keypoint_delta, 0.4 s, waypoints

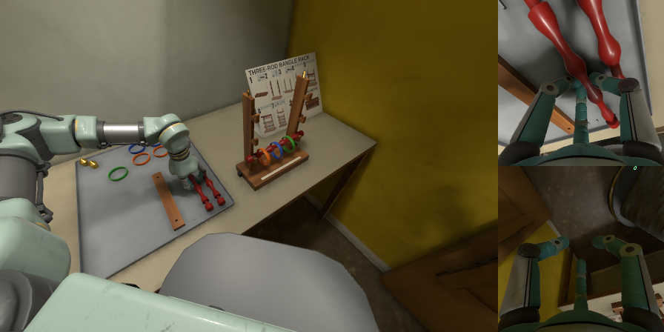R 512 411 26, 0 100 0, -92 0 39, 42, tips 0 -29 147, 25 14 146, -25 14 146. L -211 533 389, 0 100 0, 82 0 57, 8, tips 0 23 146, 7 -3 146, -5 -3 147. Base. Head 12 48. Camera 553, 0 75 67, 100 0 0

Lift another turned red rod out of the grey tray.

R495497508481502496491497496i500500500m500500500 L501491500493500495506500504t500491496i489505493m511506492 B500500500 E499500
